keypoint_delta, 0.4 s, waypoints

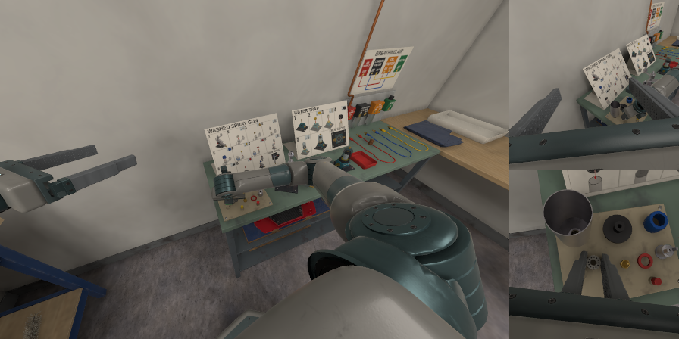R -106 663 498, -3 89 45, 100 0 7, 26. L -345 252 316, 36 28 89, 93 -6 -36, 128. Camera 687, 0 68 73, 100 0 0

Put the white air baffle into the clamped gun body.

R596374541513500503502501495 L500500500501500500501500500
